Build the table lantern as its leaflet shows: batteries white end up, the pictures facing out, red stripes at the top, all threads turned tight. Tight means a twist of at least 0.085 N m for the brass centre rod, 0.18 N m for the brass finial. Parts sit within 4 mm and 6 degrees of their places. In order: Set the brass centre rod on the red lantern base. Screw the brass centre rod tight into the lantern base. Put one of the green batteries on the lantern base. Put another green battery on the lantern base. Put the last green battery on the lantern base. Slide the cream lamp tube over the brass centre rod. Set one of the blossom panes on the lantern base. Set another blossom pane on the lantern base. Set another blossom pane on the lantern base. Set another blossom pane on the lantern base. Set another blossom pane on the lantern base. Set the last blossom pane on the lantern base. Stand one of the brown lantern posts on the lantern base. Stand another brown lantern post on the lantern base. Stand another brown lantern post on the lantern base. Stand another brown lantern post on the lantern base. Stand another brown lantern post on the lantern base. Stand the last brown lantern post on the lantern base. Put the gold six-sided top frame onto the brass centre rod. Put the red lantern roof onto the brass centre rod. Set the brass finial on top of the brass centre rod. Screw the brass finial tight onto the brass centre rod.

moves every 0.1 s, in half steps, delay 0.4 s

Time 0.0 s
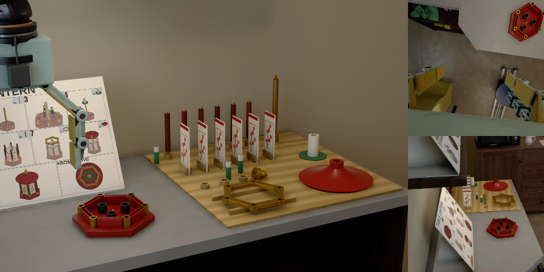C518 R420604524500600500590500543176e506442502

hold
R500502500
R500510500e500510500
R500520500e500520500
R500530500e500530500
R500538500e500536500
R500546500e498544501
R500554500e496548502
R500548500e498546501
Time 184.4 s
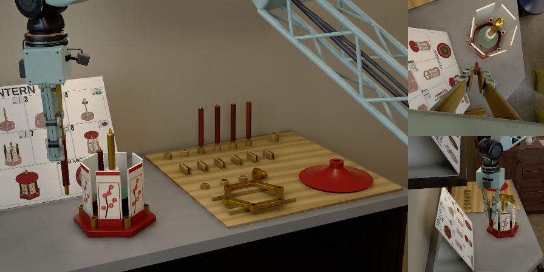C518 R419624606502600502501502400014e517506544

hold
hold
R500500500
hold
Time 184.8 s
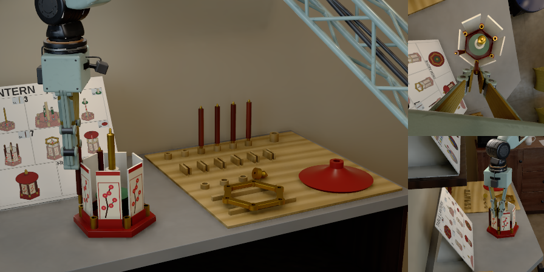C518 R426625604499600500499500400014e521501544

hold
hold
hold
R500504500
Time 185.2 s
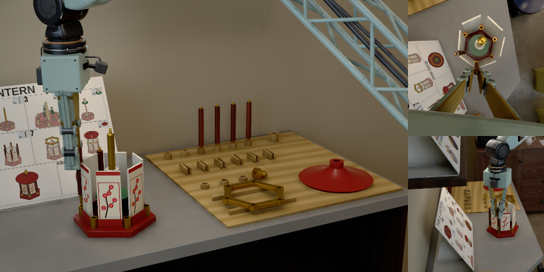C518 R426626604500600500499500400014e520502544

R500508500
R500512500
R500512500
R500512500
R500512500
R500512500
R500512500
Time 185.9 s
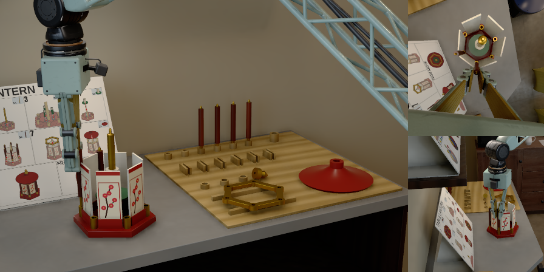C518 R426627604500600500499500400014e520503544

R500512500
R500512500
R500510500
R500510500
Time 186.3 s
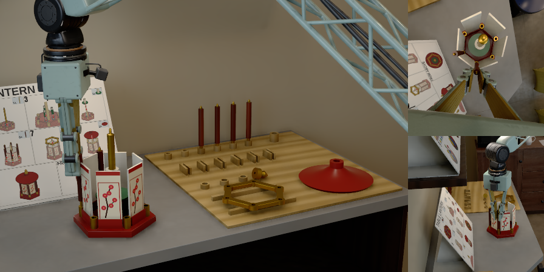C518 R426630604501600500499500400014e519504545

R500506500
R500504500
hold
hold
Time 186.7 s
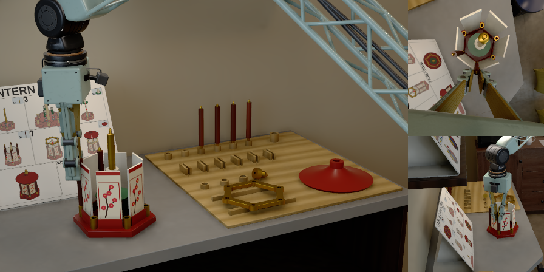C518 R426632604500600500499500400014e519504545

R500502500500500500522
hold
hold
hold
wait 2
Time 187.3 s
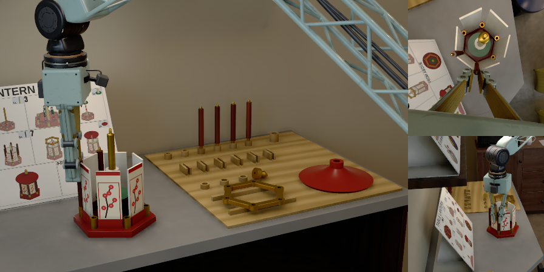C518 R426633604500600500499500400014e519504545

R491498500
R474496501
R459492515500498500500
R455484550500490500500
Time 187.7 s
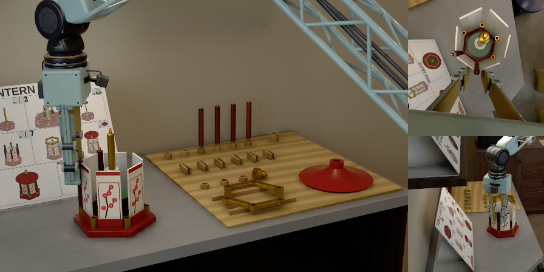C518 R426633604500600500499500400036e519504545

R465474585500480500500
R483474614500470500500
R509476622501464502500
R548482619501458502500
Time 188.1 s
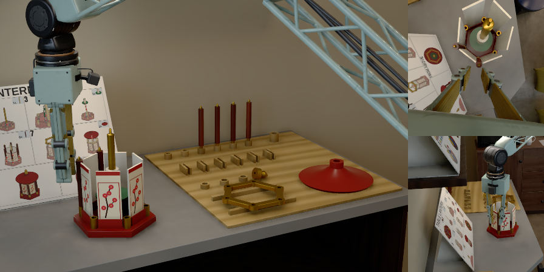C518 R419631607501600500502500400036e514511548

R581486605502454504500
R601492592502452504500
R610494578501452502500
R613498570502454499500
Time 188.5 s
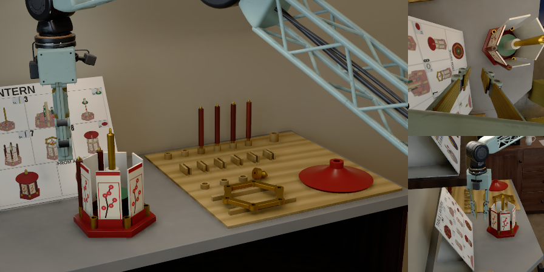C518 R421626631501600500527499404036e513523561

R617498569502454499500
R618500570502454499500
R615502574502454499500
R611506576501454497500
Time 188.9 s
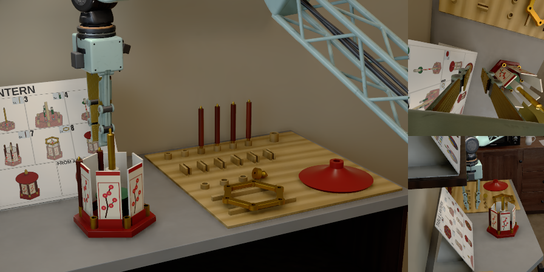C518 R443625648499600499558500419036e527515570

R607508582501452497500
R602514589501452497500
R596518594501454497500
R589520599503454496500
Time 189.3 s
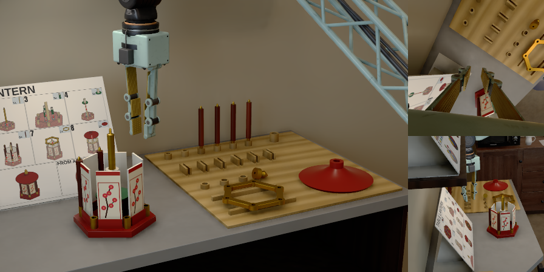C518 R466625663499600500582501443036e541509577

R578520600504458498500
R561522595502468499500
R544520583502478499500
R522518560
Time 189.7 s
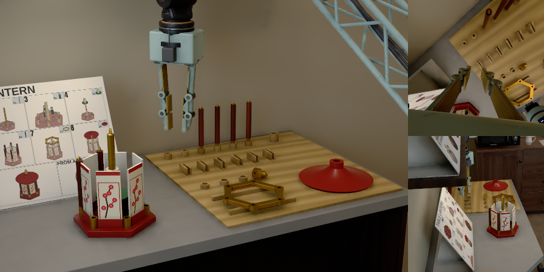C518 R486628683499600499597501474036e551514588

R508510536504496498500
hold
hold
hold
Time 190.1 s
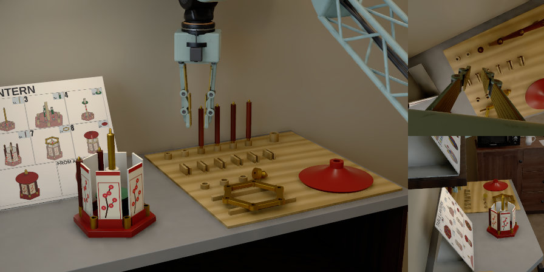C518 R496632698499600498600501492036e554523598

hold
hold
R502504508502500499492
R502506519
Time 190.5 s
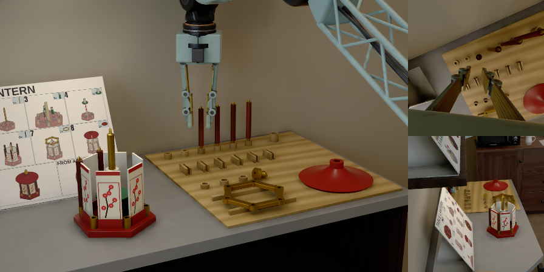C518 R496633701499600499600501492036e554528601

R504512531
R505512542
R505512538
R501510526
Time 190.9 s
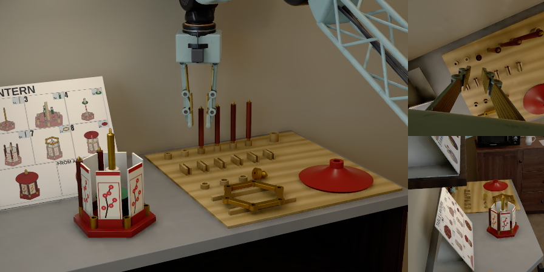C518 R497633703500600501600500492035e554528602

R499504512
hold
hold
R500502500500500500500
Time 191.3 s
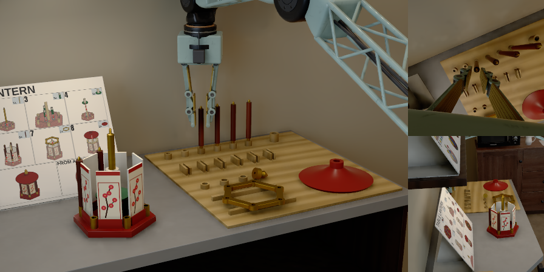C518 R497635710500600500600500492028e554538607

hold
hold
R500498500500500500472
hold
